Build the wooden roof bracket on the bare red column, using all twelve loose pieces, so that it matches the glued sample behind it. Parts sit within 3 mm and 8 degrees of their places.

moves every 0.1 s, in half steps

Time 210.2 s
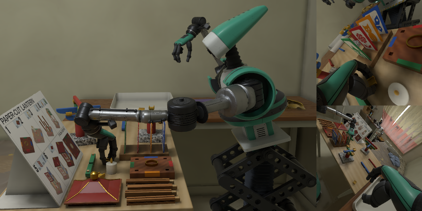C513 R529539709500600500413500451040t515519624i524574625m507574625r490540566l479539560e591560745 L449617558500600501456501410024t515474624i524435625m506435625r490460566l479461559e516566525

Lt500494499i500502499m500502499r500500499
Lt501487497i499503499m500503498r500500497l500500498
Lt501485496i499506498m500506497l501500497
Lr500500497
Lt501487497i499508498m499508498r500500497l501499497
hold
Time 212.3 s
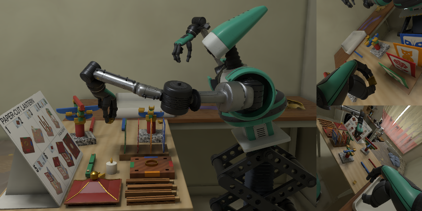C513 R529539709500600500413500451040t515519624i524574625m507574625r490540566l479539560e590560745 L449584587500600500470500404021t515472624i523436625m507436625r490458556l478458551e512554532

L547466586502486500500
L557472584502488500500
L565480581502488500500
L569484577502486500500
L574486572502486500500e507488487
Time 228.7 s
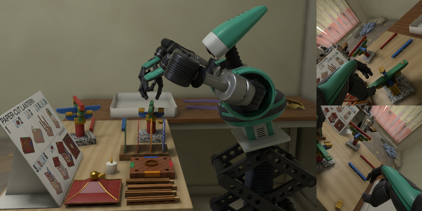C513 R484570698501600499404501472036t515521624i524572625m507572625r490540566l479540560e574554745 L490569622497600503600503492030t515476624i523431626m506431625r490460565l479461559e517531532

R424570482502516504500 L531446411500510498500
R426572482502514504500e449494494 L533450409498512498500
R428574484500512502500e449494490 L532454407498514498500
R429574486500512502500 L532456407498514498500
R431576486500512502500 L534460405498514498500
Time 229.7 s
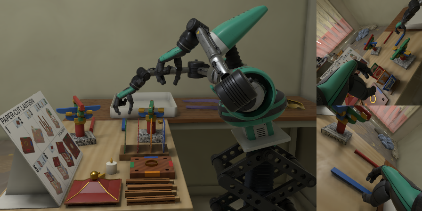C513 R452606690501600500400501491036t515521624i524572625m507572625r490540566l479540560e549556738 L508546572498600502595503468030t515476624i523431626m506431625r490460566l479461560e555543494

R496516500500502502500 L534466401498514498500
L534468401498514498500
L534472401498514498500
L534472401498514498500
L534476399498512498500
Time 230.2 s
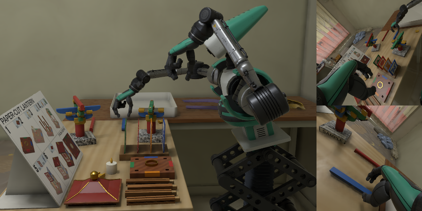C513 R451608690500600500400500492036t515521624i524572625m507572625r490540566l479540560e548556738 L518538546499600501590502456030t515476624i523431626m506431625r490460566l479461560e575551488

L534480401500512498500e546524494
L531490411500510498500e536524499
Re500494500 L524500428498508498500
L516512453498504498500
L508518475
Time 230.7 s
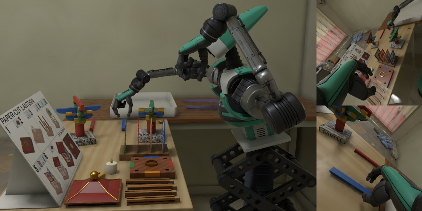C513 R451608690500600500400500492036t515521624i524572625m507572625r490540566l479540560e548556738 L525536526499600501586501449030t515476624i523431626m506431625r490460566l479461560e586557488

L503514492
hold
R500500500
hold
Rt500502500i500497500m500498500
R500508500t500504500i500495500m500496500
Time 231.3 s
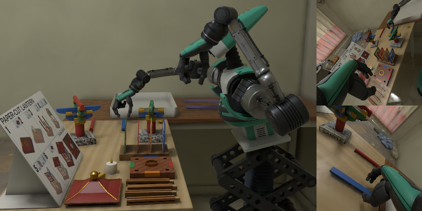C513 R451608690500600500400500492034t515522624i524571625m507571625r490540566l479540560e548556738 L525538525500600501586501449030t515476624i523431626m506431625r490460566l479461560e587558488

R500520500t500504500i500495500m500496500
R500530498t500504500i500495500m500496500
R500534498t500504500i500495500m500496500
R500530500i500495500m500496500
R500522500t500504500i500495500m500496500
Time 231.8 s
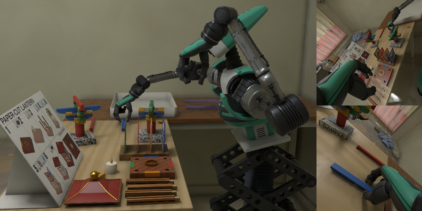C513 R451616690500600500400500492021t515528624i524563626m506565625r490540566l479540560e548558737 L525538525500600501586501449030t515476624i523431626m506431625r490460566l479461560e587558488

R500512500t500504500i500495500m500496500
Rt500504500i500495500m500496500
Rt500504500i500494500m500496500
Rt500499500i500499499m500496500
Ri500500499m500495500
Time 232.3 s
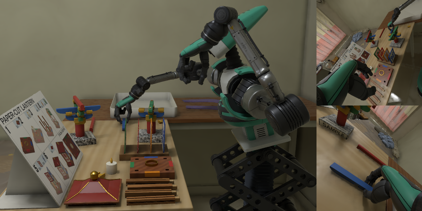C513 R451617690500600500400500492014t515530625i524558626m507559625r490540566l479540560e547558737 L525538525500600501586501449030t515476624i523431626m506431625r490460566l479461560e587558488

Rm500495500
Rt500506499i499497500m500499500
Rt501514497i499493499m499498498r500500498l500500498
Rt502521494i498490497m499495496r500500497
Rt502520493i498490496m499492495l501500497 L500500500
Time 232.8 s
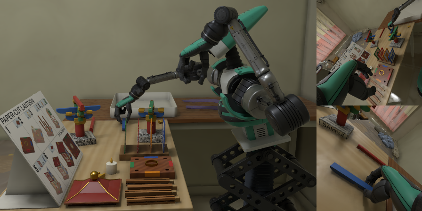C513 R451617690500600500400500492011t515532624i524558626m506558625r490540564l479540558e547558737 L525538525500600501586501449030t515476624i523431626m506431625r490460566l479461560e587558488

Rt502519494i498489496m500491496r500500497
Rr500500497l501500498
Rr500500497l500500498
Ri498489496r500500497l500500498
hold
Rr500500497l500501498
hold
Rr500498499l500500498
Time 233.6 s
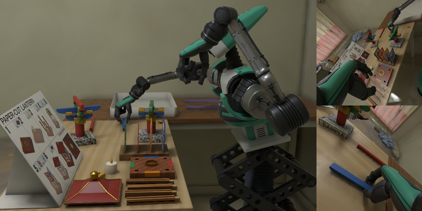C513 R451617690500600500400500492011t515532624i524557626m507558625r491540558l479541553e547558737 L525538525500600501586501449030t515476624i523431626m506431625r490460566l479461560e587558488

hold
hold
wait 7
R500482500500496502500
R500464500500492502500
R500440496500486500500
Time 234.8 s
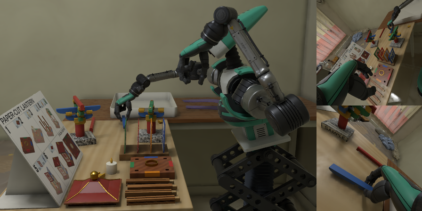C513 R451613690499600500401499489011t515532624i524557626m507558625r491538558l479540552e548557738 L525538525500600501586500449030t515476624i523431626m506431625r490460566l479461560e587558488

R499420490500476498500
R496400478500464498500e492472495
R495388464500454500500e479468488
R498390448500446500500e470470482
R503400436500442500500
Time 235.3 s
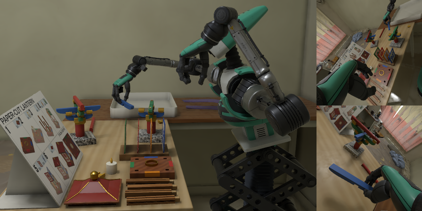C513 R451588682499600500410499456011t515532624i524557626m507558625r491538558l479540552e545551736 L525538525500600501586500449030t515476624i523431626m506431625r490460566l479461560e587558488

R512412423500442500500
R521426414500442498500
R533442409500442498500
R542456404500442500500e465484471
R554468403498442500500e470486472
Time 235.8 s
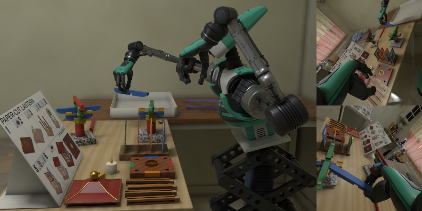C513 R459569657499600500450500413011t515532624i524557626m507558625r491538558l479540552e534546728 L525538525500600501586500449030t515476624i523431626m506431625r490460566l479461560e587558488

R564480402498442498500e470494472
R574492404500446498500e474500476
R577506409500450498500e476504478
R570518426500460500500e485504485
R556528447500472500500
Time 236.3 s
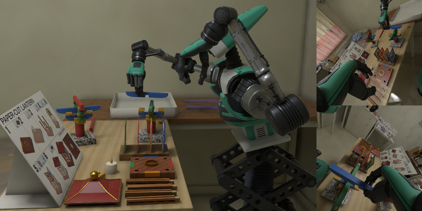C513 R478569635499600500493500400011t515532624i524557626m507558625r491538558l479540552e528545721 L525538525500600501586500449030t515476624i523431626m506431625r490460566l479461560e588558488

R534532471498484498500
R515530489498492498500
R504520498
R500508500
hold
hold
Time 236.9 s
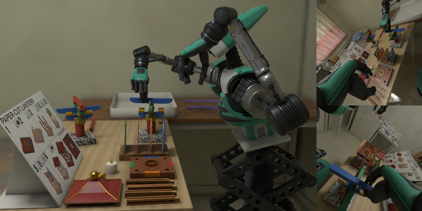C513 R481575632500600499498499400011t515532624i524557626m507558625r491538558l479540552e527548721 L525538525500600501586501449030t515476624i523431626m506431625r490460566l479461560e588558488

hold
hold
R500502502498502498500
R498506502498504496500
R498510500498506496500
R500510500498504496500
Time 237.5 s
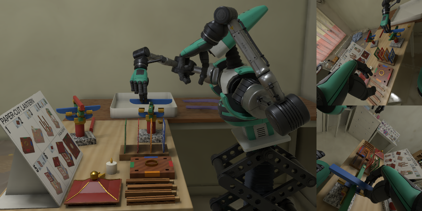C513 R481576632502600498495498400011t515532624i524557626m507558625r491538558l479540552e528549722 L525538525500600501586501449030t515476624i523431626m506431625r490460566l479461560e588558488

R500510500
R500510500
R500510500
R502508500
R502508500
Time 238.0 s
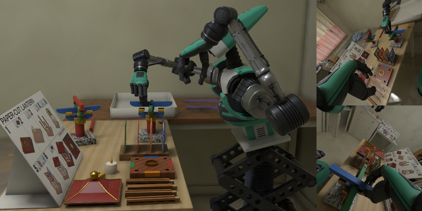C513 R481579632503600497495497400011t515532624i524557626m507558625r491538558l479540552e528550722 L525538525500600501586501449030t515476624i523431626m506431625r490460566l479461560e588558488

R500506500
R500506500
R500506500
R500508502
R500508500
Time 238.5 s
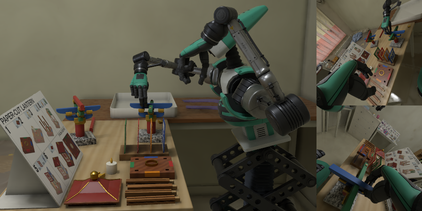C513 R481581633503600497495497400011t515532624i524557626m507558625r491538558l479540552e528551722 L525538525500600501586501449030t515476624i523431626m506431625r490460566l479461560e588558488

R500508500
R500508500
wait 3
Rt501510497i499495498m500496498
Rt500501500i500499500m500499500
Rt500499500i500501500m500501500
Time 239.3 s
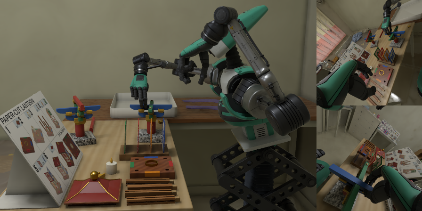C513 R481582633503600497495497400013t515530625i524558626m507559625r491538558l479540552e528552723 L525538525500600501586501449030t515476624i523431626m506431625r490460566l479461560e588558488

Rt500498500i500502500m500502500
Rt500498500i500502500m500502500
Rt500498500i500503500m500503500
Rt500493500i500510500m500509500r500501503l500500502
R502498500t500488500i500515500m500514500r500500503l500499505
R502486500t500488500i500515500m499514500r500502505
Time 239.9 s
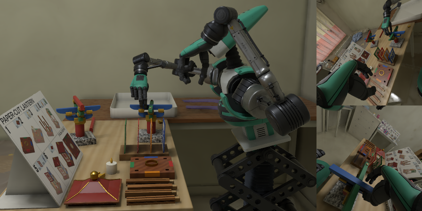C513 R481582633503600497495497400035t515521625i524571626m507571625r491538561l479539555e528552723 L525538525500600501586501449030t515476624i523431626m506431625r490460566l479461560e588558488

R500470504500502500500t500493500r500501504l500500502
R494458523500508500500l500500502e511476507
R488458545500516500500e524480520
R488482579502530500500r499501501e548498542
R493514607502542500500r499501501l500500502e571514558
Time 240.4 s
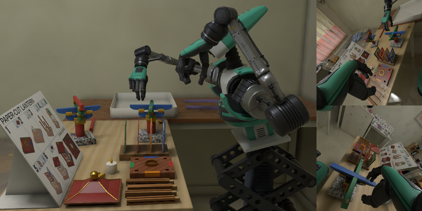C513 R479575645503600498478498402046t515516625i524577626m506577625r490540565l478539558e533549727 L525538524500600501586501449030t515476624i523431626m506431625r490460566l479461560e587558488

R502534620502550500500e594520567
R512542617502554502500r500500501e603520560
R523546610502556502500e611522551
R533550606502556500500l501500500e618520542
R542556601502556500500
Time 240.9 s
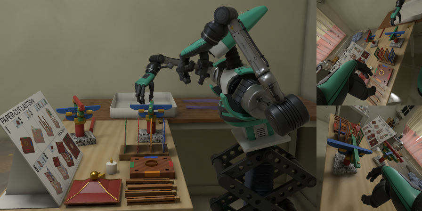C513 R483587675501600498434499425046t515516625i524577626m506577625r490540566l479539560e561554743 L525538525500600501586501449030t515476624i523431626m506431625r490460566l479461560e587558488

R550558596502556500500
R558562590502554500500
R559562581504548500500
R553558564504538500500
R544554547502528500500
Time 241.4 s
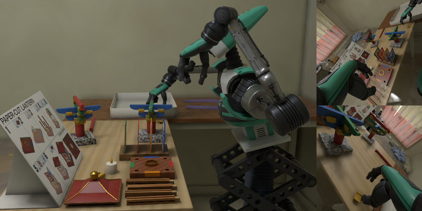C513 R497603696499600499408499460046t515516625i524577626m506577625r490540566l479539559e592558744 L526538525500600501586501449030t515476624i523431626m506431625r490460566l479461560e587558488

R528544528502518500500e547506490
R515534513
R504516504500502500500
hold
R500500500
hold
R500502500t500503500i500496500m500497500
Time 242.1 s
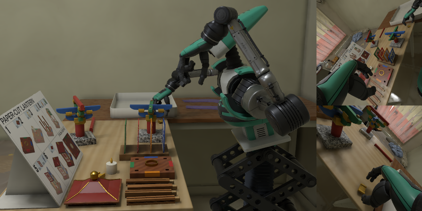C513 R500609698499600500406499465046t515516625i524577626m506577625r490540566l479539559e599558743 L525538525500600501586501449030t515476624i523431626m506431625r490460566l479461560e587558488

R498508500t500506500i500493500m500495500
R498518500500502500500
R498528500t500505499i499493499m500495500
R500534498t500505499i499493499m500495500
R500530500t500505500i500494500m500495500
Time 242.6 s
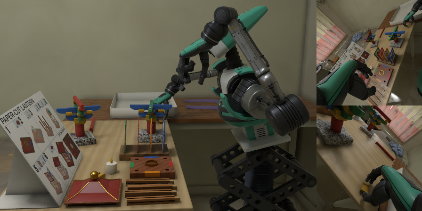C513 R499615698500600499406499466030t515523624i523568625m506570625r490540566l479539559e598558743 L525538525500600501586501449030t515476624i523431626m506431625r490460566l479461560e587558488

R500522500i500496500m500495500
Rt500503500i500496500m500495500
Rt500499500i500494500m500495500
Rt500502500i500499500m500499500
Rt501508498i500498499m500499499r500500499l500500499
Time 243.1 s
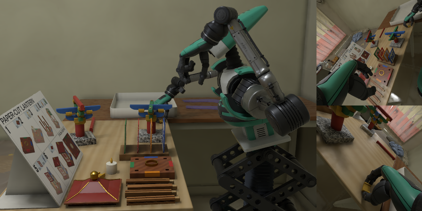C513 R499618698500600500406499466024t515524625i524562626m506565626r490540566l479539559e598558743 L525538525500600501586501449030t515476624i523431626m506431625r490460566l479461560e587558488

Rt502515496i499497498m500497498r500500497l500500497
Rt502517496i499494498m500495498
R500500500t501514497m500494498r500500497
Ri499492498m500493498r500500497l501501498
Rl501501498
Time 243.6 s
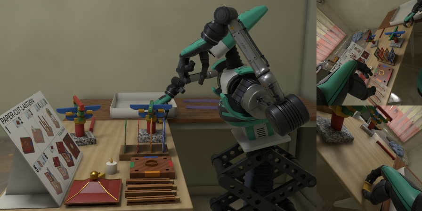C513 R499618698499600500406499466021t515528624i524564625m506565625r490540562l479540556e598558743 L525538525500600501586501449030t515476624i523431626m506431625r490460566l479461560e587558488

Rr500500497l501501498
R500498500r500500497l500500498
R500486500
R500470500t501514496r500501497l500500498
R500448496500504500500
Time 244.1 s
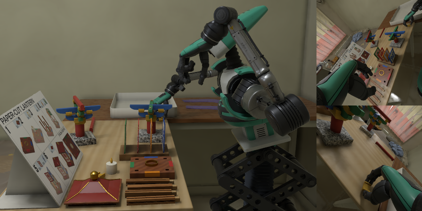C513 R499614698500600499406499466021t515528624i524563625m507565625r490540558l479540553e598558743 L525538525500600501586501449030t515476624i523431626m506431625r490460566l479461560e587558488

R499430490500508500500
R496414478500512500500r500501499l500501499
R493406466500514500500e464504507
R488406453500516500500e443502511
R485412445500516500500m499493497r499502499l500501499
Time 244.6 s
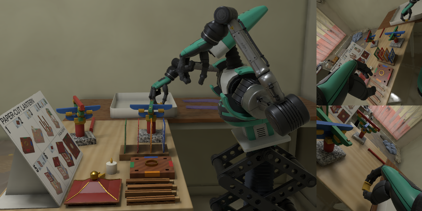C513 R497591690499600500402499478021t515528624i524563625m507565625r490541557l478541552e592558744 L525538525500600501586500449030t515476624i523431626m506431625r490460566l479461560e587558488

R482420433500516498500
R482424425500518498500
R479434419500518500500
R479442413500516500500
R476452410500516500500e375458466
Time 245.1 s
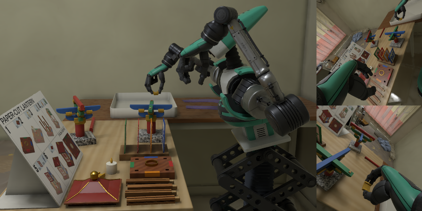C513 R493573669500600500400500493021t515528624i524563625m506565625r490543556l478542551e562552743 L525538525500600501586501449030t515476624i523431626m506431625r490460566l479461560e587558488

R476464408500514500500
R479490419500510500500
R485514435500508500500
R491524465
R499524488
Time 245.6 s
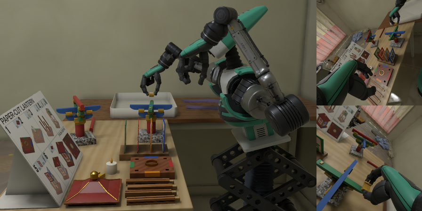C513 R489573653500600500400500502021t515528624i524563625m506565625r490543556l478542551e540545732 L525538525500600501586500449030t515476624i523431626m506431625r490460566l479461560e587558488

R502516500
hold
R500502500
hold
hold
hold
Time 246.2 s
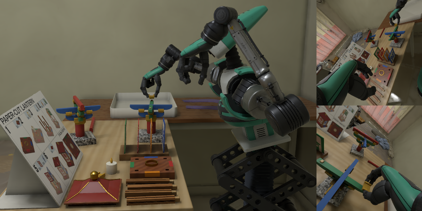C513 R489575653500600500400500501021t515528624i524563625m506565625r490543556l478542551e541546732 L525538525500600501586501449030t515476624i523431626m506431625r490460566l479461560e587558488

R502500502498502502500
R502502500498506502500
R502504500498508502500
R502504498500508502500
R500506500500506502500
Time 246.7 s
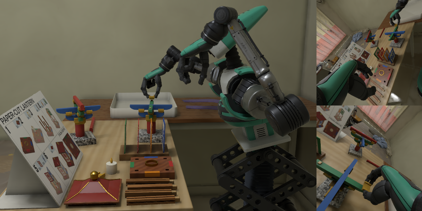C513 R489576653498600499400498507021t515528624i524563625m506565625r490543556l478542551e540546732 L525538525500600501586501449030t515476624i523431626m506431625r490460566l479461560e587558488

R500508502
R500510504
R500510502
R500508500
hold
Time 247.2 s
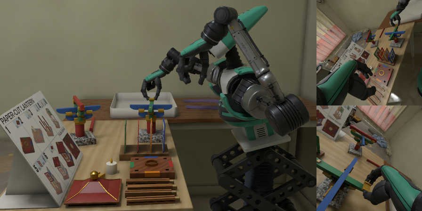C513 R489578653498600499400498507021t515528624i524563625m506565625r490543556l478542551e541547733 L525538525500600501586501449030t515476624i523431626m506431625r490460566l479461560e587558488

hold
hold
Rt500509498i499495499m500496499 L492492501t500503500i500496500m500496500
R500498500t500502500i500499500m500499500 L478488500t500508500i500492500m500492500
Rt500499500i500501500m500501500 L454504502
R500500500t500499500i500501500m500501500 L432528502
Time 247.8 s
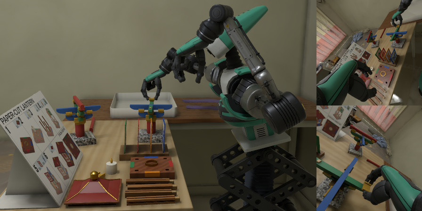C513 R489578653498600499400498507024t515526625i524564626m506566626r490543556l478542551e541547732 L520537525500600501586501449042t515482625i524424626m506425625r490460566l479461560e584556488

Rt500498500i500502500m500502500 L418550503
Rt500498500i500503500m500503500 L412562501
R500500500t500493500i500508500m500507500r500499502l500499501 L410570501500498502500
Ri500508500m500507500r501497503l501497503 L412572503
Rt500496500r500498506l500499504 L414574503500498502500
